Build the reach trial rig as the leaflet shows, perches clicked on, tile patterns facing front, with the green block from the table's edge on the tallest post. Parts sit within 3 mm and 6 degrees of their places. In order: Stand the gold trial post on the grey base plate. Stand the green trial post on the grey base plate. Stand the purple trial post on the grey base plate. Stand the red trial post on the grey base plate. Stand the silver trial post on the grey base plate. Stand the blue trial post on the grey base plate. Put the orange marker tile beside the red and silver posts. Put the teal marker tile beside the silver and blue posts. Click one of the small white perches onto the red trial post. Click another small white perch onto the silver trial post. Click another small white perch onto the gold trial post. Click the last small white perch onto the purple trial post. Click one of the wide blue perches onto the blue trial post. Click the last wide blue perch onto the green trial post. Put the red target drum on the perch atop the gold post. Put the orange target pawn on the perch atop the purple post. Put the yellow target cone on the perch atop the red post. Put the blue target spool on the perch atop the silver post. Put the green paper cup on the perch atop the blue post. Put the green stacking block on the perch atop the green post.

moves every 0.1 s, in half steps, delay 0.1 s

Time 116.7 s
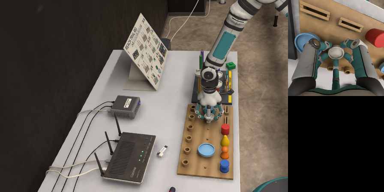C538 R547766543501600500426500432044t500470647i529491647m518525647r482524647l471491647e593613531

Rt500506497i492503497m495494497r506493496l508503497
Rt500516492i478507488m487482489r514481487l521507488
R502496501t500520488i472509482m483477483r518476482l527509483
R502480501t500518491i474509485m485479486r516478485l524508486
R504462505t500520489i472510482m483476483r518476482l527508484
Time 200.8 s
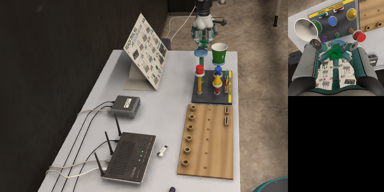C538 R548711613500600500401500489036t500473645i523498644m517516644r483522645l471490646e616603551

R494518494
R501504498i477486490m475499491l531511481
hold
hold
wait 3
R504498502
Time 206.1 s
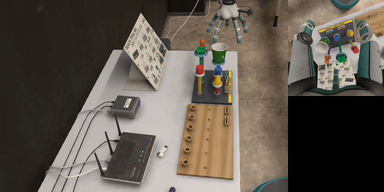C538 R576694606500600501401500489158t500410647i586472647m553573647r447573647l414472647e637588536

done
